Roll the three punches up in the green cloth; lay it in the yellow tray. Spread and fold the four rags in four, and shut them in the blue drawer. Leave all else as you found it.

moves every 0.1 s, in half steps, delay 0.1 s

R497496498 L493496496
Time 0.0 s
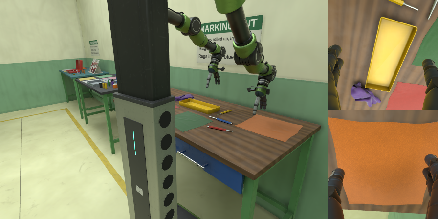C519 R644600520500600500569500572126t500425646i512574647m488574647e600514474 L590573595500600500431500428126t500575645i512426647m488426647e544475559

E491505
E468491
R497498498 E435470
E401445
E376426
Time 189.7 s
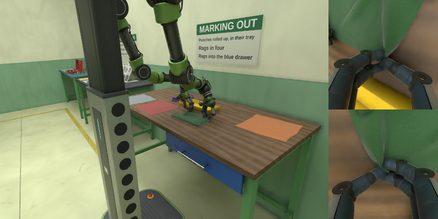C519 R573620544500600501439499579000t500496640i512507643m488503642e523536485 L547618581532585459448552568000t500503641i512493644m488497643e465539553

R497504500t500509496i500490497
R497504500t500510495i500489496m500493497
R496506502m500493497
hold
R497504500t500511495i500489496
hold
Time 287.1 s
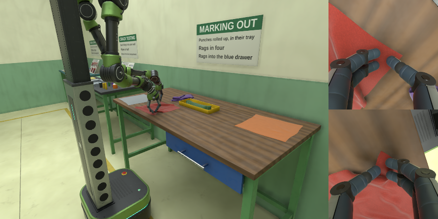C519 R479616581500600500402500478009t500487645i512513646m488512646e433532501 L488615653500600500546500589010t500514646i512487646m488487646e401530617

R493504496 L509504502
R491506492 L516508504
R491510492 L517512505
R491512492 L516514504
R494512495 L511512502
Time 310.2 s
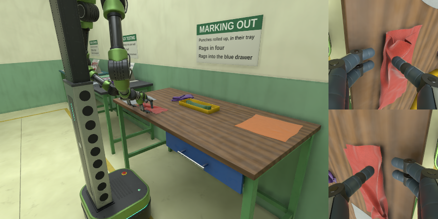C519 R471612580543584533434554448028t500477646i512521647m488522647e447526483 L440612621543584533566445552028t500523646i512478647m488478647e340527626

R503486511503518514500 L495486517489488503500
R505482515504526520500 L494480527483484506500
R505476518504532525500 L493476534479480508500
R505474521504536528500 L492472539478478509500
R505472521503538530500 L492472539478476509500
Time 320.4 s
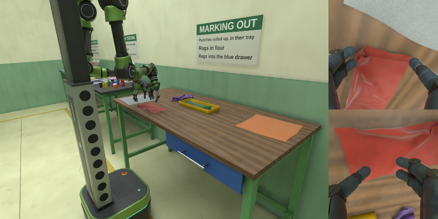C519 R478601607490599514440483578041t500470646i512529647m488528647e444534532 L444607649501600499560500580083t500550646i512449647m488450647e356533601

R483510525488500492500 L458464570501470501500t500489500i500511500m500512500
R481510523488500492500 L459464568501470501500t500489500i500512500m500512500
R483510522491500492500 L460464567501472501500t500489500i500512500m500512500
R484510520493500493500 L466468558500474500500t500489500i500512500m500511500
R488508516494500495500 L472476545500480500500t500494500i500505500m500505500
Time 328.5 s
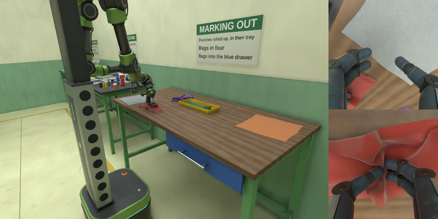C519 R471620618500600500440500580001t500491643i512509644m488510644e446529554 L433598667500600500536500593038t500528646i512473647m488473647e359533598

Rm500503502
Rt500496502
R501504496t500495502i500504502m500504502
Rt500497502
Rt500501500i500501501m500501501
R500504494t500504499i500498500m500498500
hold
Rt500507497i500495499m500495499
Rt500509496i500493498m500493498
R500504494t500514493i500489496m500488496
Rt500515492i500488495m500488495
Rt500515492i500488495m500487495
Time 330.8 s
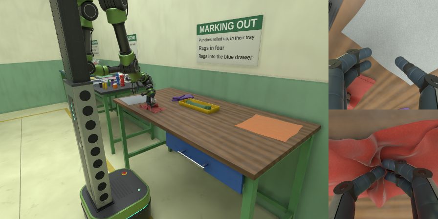C519 R471619617499600500440499580000t500495642i512507645m488507645e446529553 L433598668500600500536500593038t500528646i512473647m488473647e359533598

R501472496512500508500
R500458497515500511500
R497450497516500512500
R497440500519500515500
R497436500522500515500
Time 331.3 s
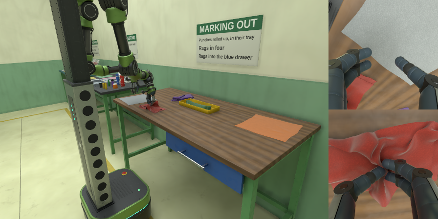C519 R471611617492599510441487580000t500495642i512507645m488507645e446532545 L433598667500600500536500593038t500528646i512473647m488473647e359533598

R496432502523500516500
R496432502522500517500
R496432502522500517500
R496432502520500516500
R497432503519500515500
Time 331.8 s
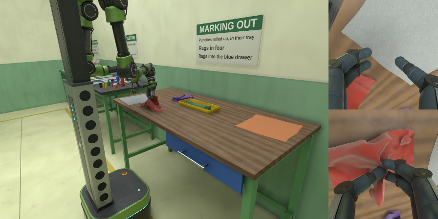C519 R470598619481595524443469576000t500495642i512507645m488507645e445534536 L433598667500600500536500593038t500528646i512473647m488473647e359533598

R496434502518500513500
R497442503515500511500
R496454502513500509500
R497470500
hold
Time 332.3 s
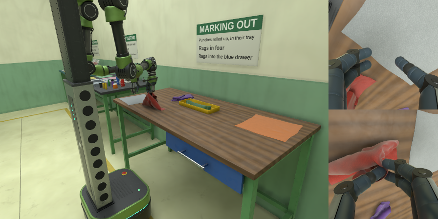C519 R470587619474590534446457573000t500495642i512507645m488507645e445534533 L433598667500600500536500593038t500528646i512473647m488473647e359533598

hold
hold
hold
hold
hold
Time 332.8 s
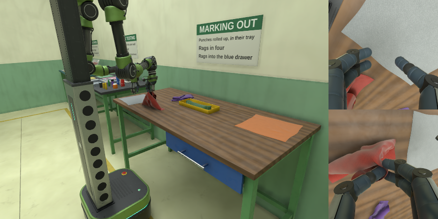C519 R470587619473590534447457573000t500495642i512507645m488507645e445534533 L433598667500600500536500593038t500528646i512473647m488473647e359533598

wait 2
R499508499497500497500
R500518497496500496500
R501534499491500492500
R503544497487500491500
R503552497484500488500
R503556497484500488500
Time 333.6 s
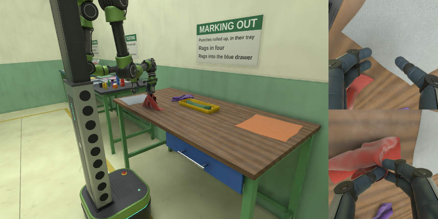C519 R470593619478593528445464575000t500495642i512507645m488507645e445534535 L433598667500600500536500593038t500528646i512473647m488473647e359533598

R504556498482500487500
R504556498481500485500
R506556500480498484500
R507556501480498484500
R507556501480500484500
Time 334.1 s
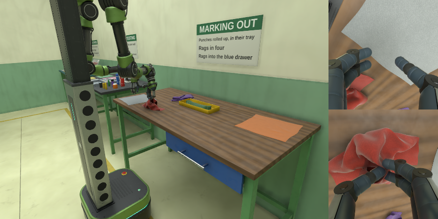C519 R472605619487598515441480578000t500495642i512507645m488507645e446533542 L433598667500600500536500593038t500528646i512473647m488473647e359533598

R507554501481500485500
R506548503482500487500
R507542501485500486500
R506534503488500489500
R504528501490500491500
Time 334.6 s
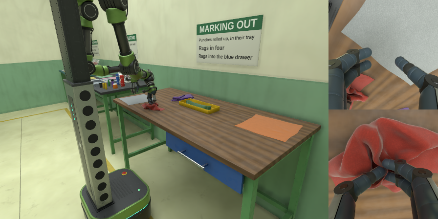C519 R473614620496600505440494580000t500495642i512507645m488507645e447530550 L433598668500600500536500593038t500528646i512473647m488473647e359533598

R504522501493500493500
R503518500494500495500
R501512499
hold
hold
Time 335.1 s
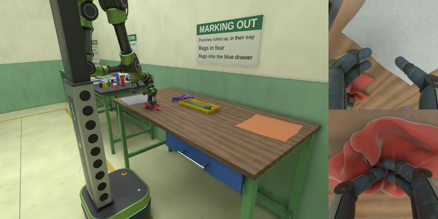C519 R474618620500600500440500580000t500495642i512507645m488507645e448528556 L433598668500600500536500593038t500528646i512473647m488473647e359533598

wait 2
R500504497
R500506497
R500508497
R499508499
Rt500509496i500492497m500491497
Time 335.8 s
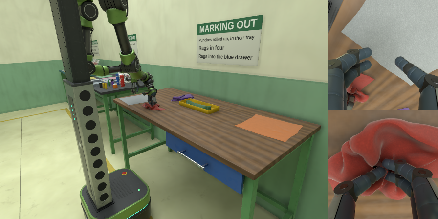C519 R474619620500600500440500580000t500495642i512507645m488507645e448528557 L433598667500600500536500593038t500528646i512473647m488473647e359533598

Rt500498501i500501500m500501500
R500506497t500491503i500506502m500506502
Rt500490504i500507502m500507502
Rt500488504i500507502m500507502
Rt500485504i500510502m500510502
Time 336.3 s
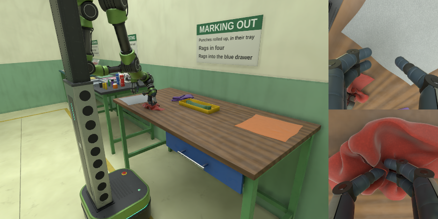C519 R474619621500600500440500580001t500492643i512511646m488511645e448528557 L433598668500600500536500593038t500528646i512473647m488473647e359533598

Rt500483504i500509501m500510502
Rt500483504i500508501m500509502
Rt500485504i500504500m500507501
Rt500483504m500507501
Rt500484503i500500499m500506500 L500498497
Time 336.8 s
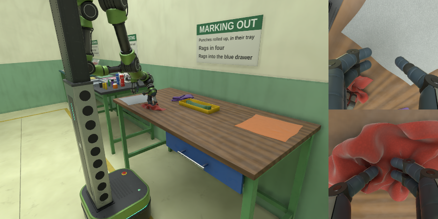C519 R474618621500600500440500580021t500482645i512521647m488521647e448528557 L433598668500600500536500593038t500528646i512473647m488473647e359533598

Rt500481503i500502500m500508500
Rt500482502
Rt500482501i500505500m500508499
Rt500484501
Rt500485501i500506500m500507500
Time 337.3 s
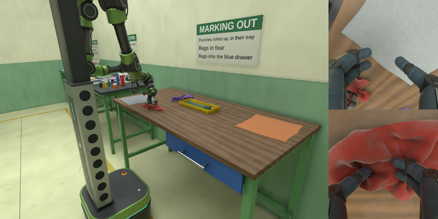C519 R474618621501600500440501580041t500468645i512524646m488529646e448528558 L433598668500600500536500593038t500528646i512473647m488473647e359533598

hold
Rt500499500i500497500m500501500
Rt500508499i500493499m500495500
Rt500515497i500488497m500490498
Rt500517497i500488497m500488498
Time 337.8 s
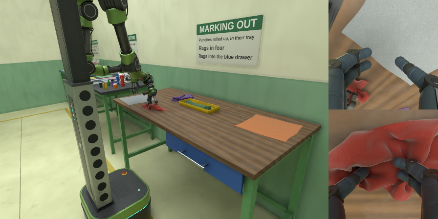C519 R474619620501600499440501580036t500471644i512520646m488527646e448528558 L433598667500600500536500593038t500528646i512473647m488473647e359533598

Rt500513497i500492497
Rt500503500i500501500m500499500
Rt500492503i500511503m500507502
Rt500487504i500517503m500512502
Rt500486504i500514502
